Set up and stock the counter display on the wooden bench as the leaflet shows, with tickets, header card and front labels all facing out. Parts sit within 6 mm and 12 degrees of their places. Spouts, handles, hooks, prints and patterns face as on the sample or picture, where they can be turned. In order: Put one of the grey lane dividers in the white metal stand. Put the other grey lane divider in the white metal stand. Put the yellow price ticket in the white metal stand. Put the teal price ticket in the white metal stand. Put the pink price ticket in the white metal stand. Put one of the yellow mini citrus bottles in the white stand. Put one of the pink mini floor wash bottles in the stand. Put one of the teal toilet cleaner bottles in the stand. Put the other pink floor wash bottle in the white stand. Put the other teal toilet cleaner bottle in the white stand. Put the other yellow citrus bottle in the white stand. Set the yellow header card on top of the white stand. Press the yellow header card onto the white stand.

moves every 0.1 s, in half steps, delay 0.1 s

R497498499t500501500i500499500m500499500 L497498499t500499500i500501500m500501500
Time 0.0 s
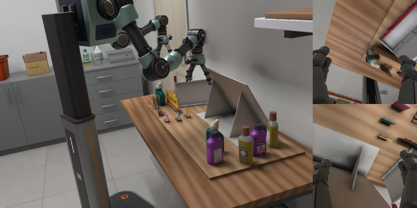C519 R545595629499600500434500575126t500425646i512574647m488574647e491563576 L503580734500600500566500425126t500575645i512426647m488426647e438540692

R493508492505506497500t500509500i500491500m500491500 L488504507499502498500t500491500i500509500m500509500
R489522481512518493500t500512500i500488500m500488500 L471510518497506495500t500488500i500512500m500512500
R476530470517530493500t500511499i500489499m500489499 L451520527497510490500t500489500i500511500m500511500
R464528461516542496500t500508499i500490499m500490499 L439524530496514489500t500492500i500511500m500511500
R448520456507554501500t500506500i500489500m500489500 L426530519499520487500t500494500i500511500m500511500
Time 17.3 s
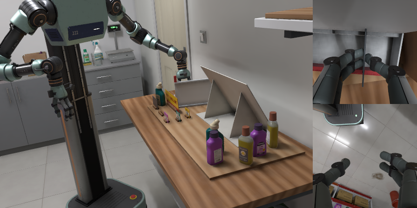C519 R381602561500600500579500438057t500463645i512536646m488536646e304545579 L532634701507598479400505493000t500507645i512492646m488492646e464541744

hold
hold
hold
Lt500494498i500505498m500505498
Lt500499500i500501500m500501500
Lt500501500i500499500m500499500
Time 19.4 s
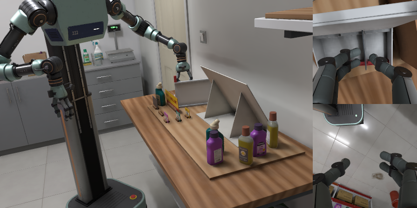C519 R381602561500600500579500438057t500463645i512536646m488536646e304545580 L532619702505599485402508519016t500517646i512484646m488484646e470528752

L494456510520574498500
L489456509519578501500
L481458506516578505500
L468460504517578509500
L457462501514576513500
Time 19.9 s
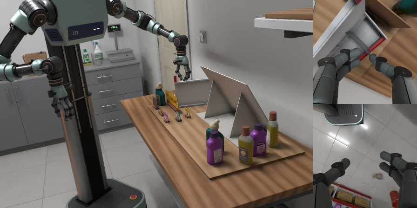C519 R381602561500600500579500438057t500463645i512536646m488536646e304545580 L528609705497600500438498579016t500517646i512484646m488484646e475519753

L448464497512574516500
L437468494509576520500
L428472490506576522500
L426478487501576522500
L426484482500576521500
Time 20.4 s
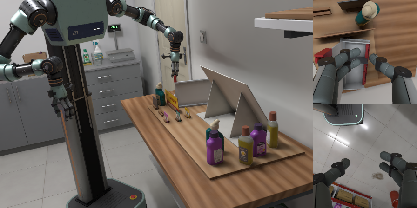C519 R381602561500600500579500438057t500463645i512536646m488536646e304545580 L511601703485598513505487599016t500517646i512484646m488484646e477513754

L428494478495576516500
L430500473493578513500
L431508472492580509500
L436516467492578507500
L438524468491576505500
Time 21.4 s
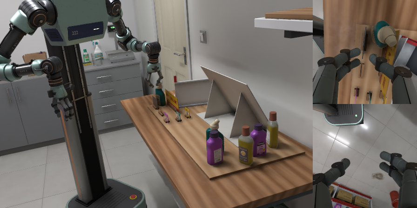C519 R381602561500600500579500438057t500463645i512536646m488536646e304545580 L482616689493598520595500531016t500517646i512484646m488484646e438553741

L499566498
L501548502
L501528502
L500510500500500500500
hold
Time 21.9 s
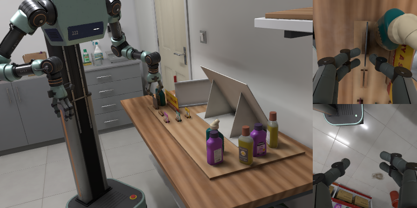C519 R381602561500600500579500438057t500463645i512536646m488536646e304545580 L482627689494598520596500529016t500517646i512484646m488484646e432557734

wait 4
L501500502
hold
L501498502
L501498502
hold
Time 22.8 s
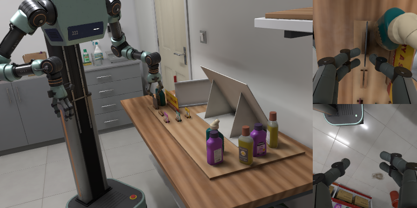C519 R381602561500600500579500438057t500463645i512536646m488536646e304545579 L483627689494598520596500529016t500517646i512484646m488484646e433557735

L500502500
L500518500
L500534500
L498540501
L498534501
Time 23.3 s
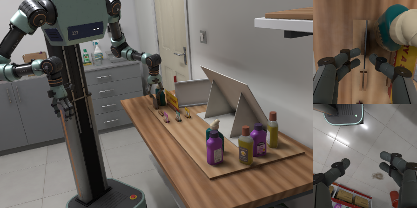C519 R381602561500600500579500438057t500463645i512536646m488536646e304545579 L483632689494598520596500529016t500517646i512484646m488484646e431559732

L500528500
L500520500
L500510500
hold
hold
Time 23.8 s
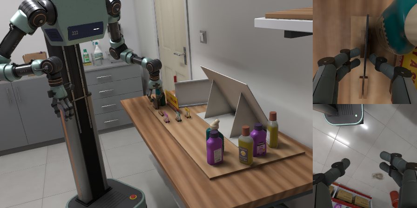C519 R381602561500600500579500438057t500463645i512536646m488536646e304545579 L483638689494598520596500529016t500517646i512484646m488484646e430560729

Lt500495500i500504500m500504500
hold
Lt500494500i500504500m500504500
Lt500494500i500505500m500505500
Lt500495500
Lt500495500i500505500m500505500
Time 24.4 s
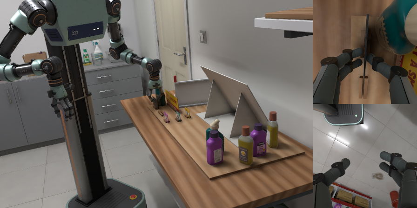C519 R381602561500600500579500438057t500463645i512536646m488536646e304545579 L483638689494598520596500529003t500509646i512489646m488489646e430560729

Lt500499500i500505500m500505500
L500486500t500496498i500502499m500502499
L500470500500498500500t500491495i500505497m500505497
L501458497500488500500t500486493i500508496m500508496
L503450494503474501500i500509496m500509496
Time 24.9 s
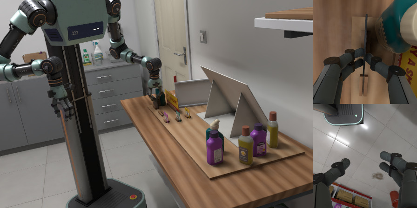C519 R381602561500600500579500438057t500463645i512536646m488536646e304545579 L483633689494598520595500531000t500507645i512491646m488491646e431559732

L508438489503454501500
L511428482503438501500
L515420482504428500500
L519418485504422500500
L530420497505422502500
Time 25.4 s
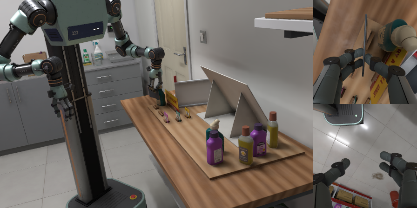C519 R381602561500600500579500438057t500463645i512536646m488536646e304545580 L485615685484597517568498573000t500507645i512491646m488492646e446554737

L544426509505422504500
L560434526506426506500
L573440539508428509500
L584448551509432511500
L592458558508436509500
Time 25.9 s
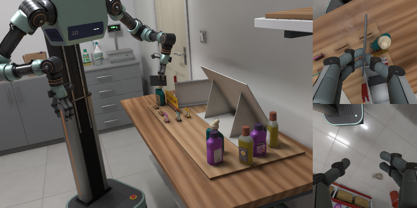C519 R381602561500600500579500438057t500463645i512536646m488536646e304545579 L500598691471595508508494599000t500507645i512491646m488492646e473526750

L596470561507434505500
L594486557509430500500
L590502550509424495500
L577518539508424489500
L569530532506424485500
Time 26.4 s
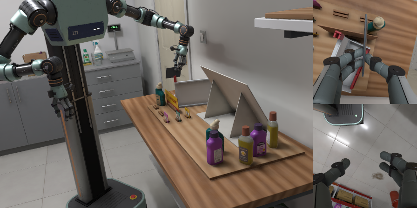C519 R381602561500600500579500438057t500463645i512536646m488536646e304545579 L525594705469595494447487584000t500507645i512491646m488492646e480515751

L561536527504424482500
L557544520501424481500
L553546516501426481500
L551550513499430482500
L547550510496436484500
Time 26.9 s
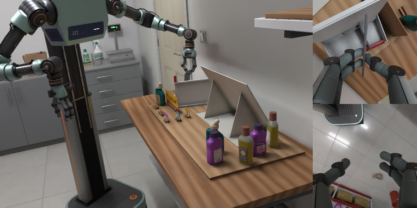C519 R381602561500600500579500438057t500463645i512536646m488536646e304545579 L542605711492598482404497530000t500507645i512491646m488492646e478520750

L538554506496446489500
L527552499497460490500
L513548490499478494500i500510496
L504544486
L500536484
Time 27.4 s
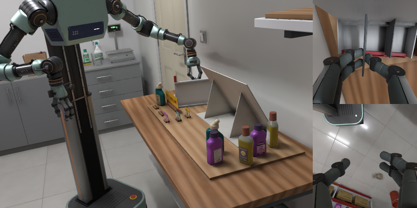C519 R381602561500600500579500438057t500463645i512536646m488536646e304545579 L550619711507598479400505493000t500507645i512491646m488492646e475534743

L498528485
L497514490
hold
hold
hold
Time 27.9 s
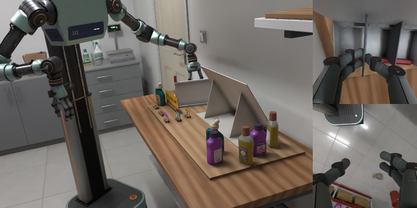C519 R381602561500600500579500438057t500463645i512536646m488536646e304545580 L550624708507598479400506493000t500507645i512492646m488492646e474538740

hold
hold
L497498499
hold
L497496499
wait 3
L497500499
L496502497499498498500
L496506497
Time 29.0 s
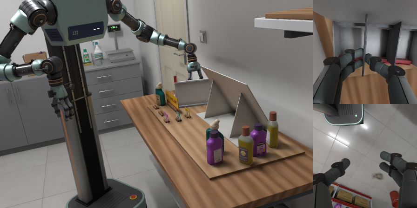C519 R381602561500600500579500438057t500463645i512536646m488536646e304545580 L550625708507598479400506493000t500507645i512492646m488492646e474538740

L496506497
L498508497
L498508497
L499510498
L498510501
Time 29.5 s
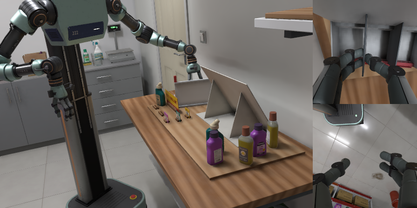C519 R381602561500600500579500438057t500463645i512536646m488536646e304545579 L550627707508597479401506492000t500507645i512492646m488491646e474540738

L498510501
L498510501
L497508499
L497506499
L498506501502500499500
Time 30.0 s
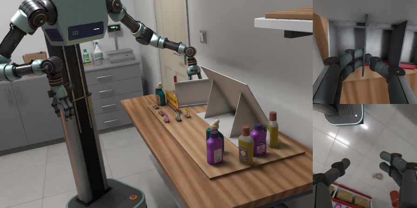C519 R381602561500600500579500438057t500463645i512536646m488536646e304545579 L550630707508597479401506492000t500507645i512492646m488491646e474542736

L498508501
L497508499
L497508499
L498506501
L498506501
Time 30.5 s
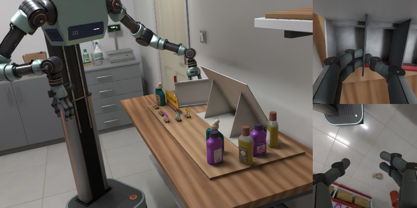C519 R381602561500600500579500438057t500463645i512536646m488536646e304545579 L550633707508598480401507492000t500507645i512492646m488491646e474544734

L498506501t500489495i500510495m500510495
L497506499
L498504501
hold
hold
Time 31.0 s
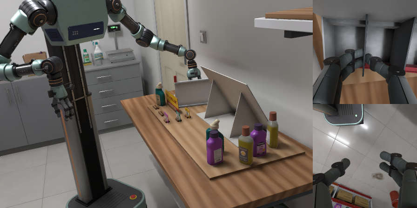C519 R381602561500600500579500438057t500463645i512536646m488536646e304545579 L550635707508598480401507492000t500507645i512492646m488492646e474545733

L497498499
Lt500490496i500508497m500508497
Lt500496499i500503499m500503499
Lt500501500i500499500m500499500
Lt500502500i500498500m500498500
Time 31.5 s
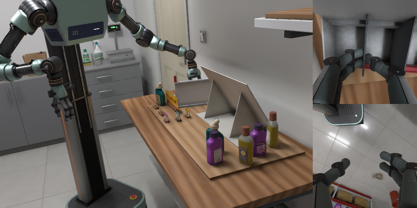C519 R381602561500600500579500438057t500463645i512536646m488536646e304545579 L550635707508598480401507492001t500508646i512490646m488490646e474545733

Lt500503500i500497500m500497500
Lt500504500i500496500m500496500
Lt500512500i500490500m500490500
Li500492500m500492500
hold
hold
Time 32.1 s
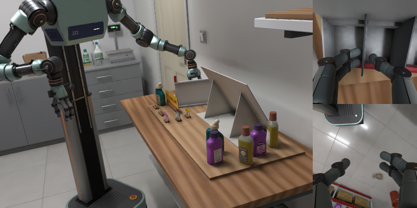C519 R381602561500600500579500438057t500463645i512536646m488536646e304545580 L550635707508598480401507492021t500520646i512482646m488481646e474545733

L498496501
L498482501
L499462503
L498440501
L497420499
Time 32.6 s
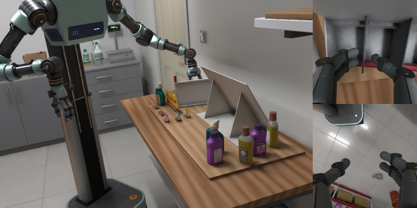C519 R381602561500600500579500438057t500463645i512536646m488536646e304545579 L550630707508598480401507492024t500521646i512480646m488480646e474540738

L490408483503502501500
L482398464505504502500
L473406444508506502500
L467416429510504501500
L461444414511496503500
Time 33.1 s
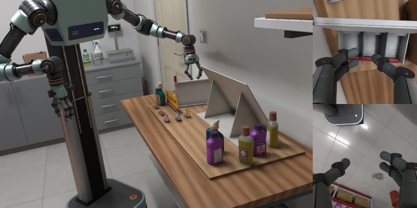C519 R381602561500600500579500438057t500463645i512536646m488536646e304545580 L546606699507599484400507496024t500521646i512480646m488480646e477526748

L458472404510490506500
L459500395510484506500
L463520393509482504500
L465538393507482505500
L467552397506482506500
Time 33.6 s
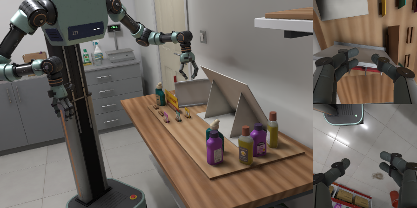C519 R381602561500600500579500438057t500463645i512536646m488536646e304545580 L536604673505600494401504484024t500521646i512480646m488480646e471552723

L472562406505486504500
L473568412505488504500
L476566421505490504500
L482558435504492503500
L487548457
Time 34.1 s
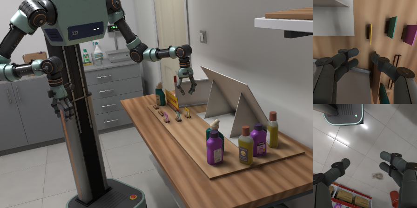C519 R381602561500600500579500438057t500463645i512536646m488536646e304545580 L529621649500600499404500472024t500521646i512480646m488480646e464563694

L492542474502498499500
L497534490
L497530499500498500500
L499520503
hold
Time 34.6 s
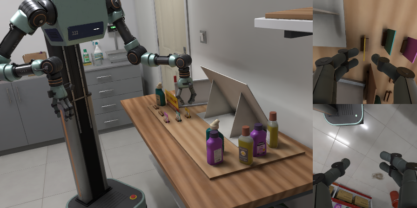C519 R381602561500600500579500438057t500463645i512536646m488536646e304545580 L528631644500600501404500470024t500521646i512480646m488480646e463564688

hold
hold
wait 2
L500498504
hold
hold
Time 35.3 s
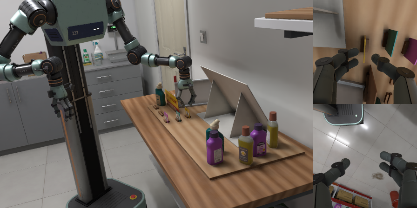C519 R381602561500600500579500438057t500463645i512536646m488536646e304545579 L528632644500600500405500470024t500521646i512480646m488480646e463564688

hold
L498516501
L498534501
L498538501
L500532500
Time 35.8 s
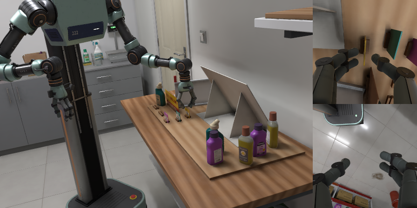C519 R381602561500600500579500438057t500463645i512536646m488536646e304545580 L528637644499600501404500470024t500521646i512480646m488480646e463564687

L498526501
L498520501
L498510501
hold
L498498501
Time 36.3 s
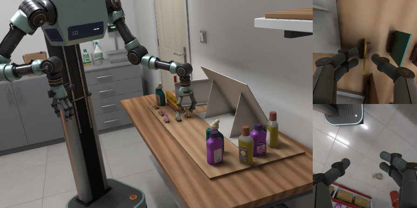C519 R381602561500600500579500438057t500463645i512536646m488536646e304545580 L528642644500600500404500470024t500521646i512480646m488480646e463563686

hold
Lt500495499i500504500m500504500
Lt500494499
Li500505500m500505500
Lt500496500i500505500m500505500
Lt500496500i500505500m500505500
Lt500496500i500505500m500505500
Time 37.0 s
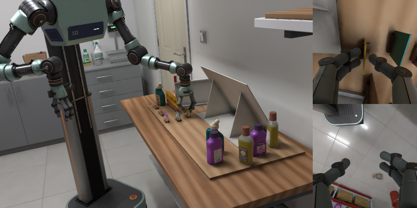C519 R381602561500600500579500438057t500463645i512536646m488536646e304545579 L528642644500600500404500470012t500515645i512486646m488486646e463563686

Lt500496500i500505500m500505500
Lt500496500i500505500m500505500
Lt500496500i500505500m500505500
Lt500496500i500505500m500505500
Lt500498499i500502499m500502499
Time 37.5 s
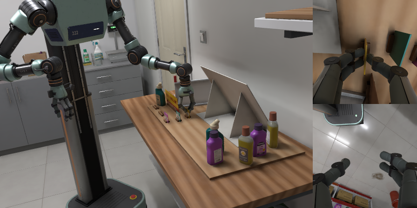C519 R381602561500600500579500438057t500463645i512536646m488536646e304545579 L528642644500600500404500470000t500510646i512492647m488492647e463563686

Lt500495497i500504497m500503497
L498496501t500492496i500506497m500505497
L498484501i500505497
L499468503i500506498m500506498
L499456507500504500500
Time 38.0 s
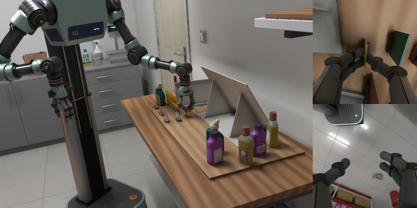C519 R381602561500600500579500438057t500463645i512536646m488536646e304545580 L528640644500600500404500470000t500509645i512493646m488493646e463564687

L501448513499512498500
L504432528501530497500
L507416544502546495500
L511404556502558495500
L511400565502566495500
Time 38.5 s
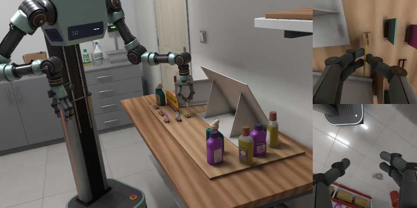C519 R381602561500600500579500438057t500463645i512536646m488536646e304545579 L529622651503600500400503495000t500509645i512493647m488493646e463563699

L512400571503570494500
L515404579504570495500
L517416587503568498500
L521428598503568501500
L522454609501562506500
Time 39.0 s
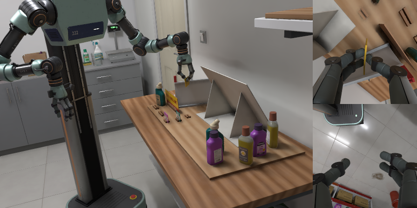C519 R381602561500600500579500438057t500463645i512536646m488536646e304545579 L533598671508600500417507556000t500509645i512493647m488493646e473547729

L525476617501558511500
L523504618500556509500
L520528613498554505500
L512556603497554499500
L506576588496550493500
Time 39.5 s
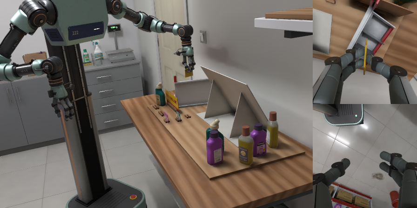C519 R381602561500600500579500438057t500463645i512536646m488536646e304545579 L540598701501600498456503590000t500509645i512493647m488493646e479518751

L502592577497548490500
L500594564499542489500
L498584545500532491500
L499574526502522495500
L499560507
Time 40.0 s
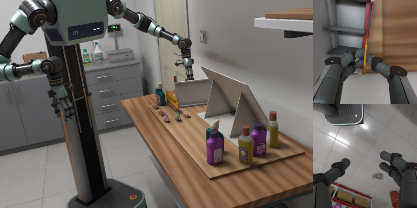C519 R381602561500600500579500438057t500463645i512536646m488536646e304545579 L540621718507600494492507599000t500509645i512493647m488493646e471529750

L498552497501504497500
L500540491
L498528492
L499514494
hold
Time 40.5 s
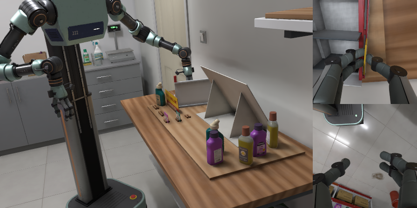C519 R381602561500600500579500438057t500463645i512536646m488536646e304545579 L540633717508600494495506600000t500509645i512493647m488493646e468540743

hold
hold
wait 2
L496496497
hold
hold
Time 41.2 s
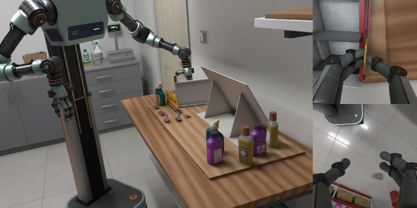C519 R381602561500600500579500438057t500463645i512536646m488536646e304545580 L540633717508600494495506600000t500509645i512493647m488493646e468540743

hold
L499500498500498500500
L498504497500496500500
L499508494
L499508494502498499500
L498506497
L497506499500500500500
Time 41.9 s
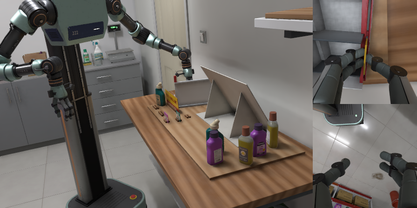C519 R381602561500600500579500438057t500463645i512536646m488536646e304545580 L540635716508600495493506600000t500509645i512493647m488493646e468542741

L496506500
L493506499
L496504500501500502500
L500504500500500504500
L503506501500500509500
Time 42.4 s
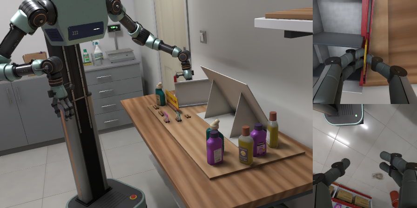C519 R381602561500600500579500438057t500463645i512536646m488536646e304545579 L540637716507600495493506600000t500509645i512493647m488493646e468543740

L503506501499500510500
L502506499499500507500
L500506500
L498504501
hold
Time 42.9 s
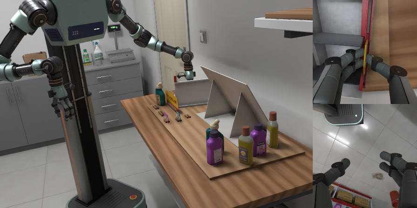C519 R381602561500600500579500438057t500463645i512536646m488536646e304545579 L541639716501600495493506600000t500509645i512493647m488493646e470545735

hold
Li500507497m500505498
L498500501t500495498i500505498m500504499
Lt500498499i500502499m500501499
Lt500501500i500499500m500499500
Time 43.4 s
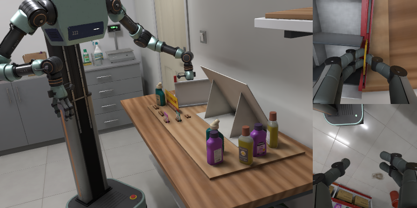C519 R381602561500600500579500438057t500463645i512536646m488536646e304545580 L541639716501600495493505600000t500509645i512493647m488493647e470545735

Lt500502500i500498500m500498500
Lt500503500i500496500m500497500
Lt500504500i500495500m500496500
Lt500510500i500489500m500490500
Lm500491500
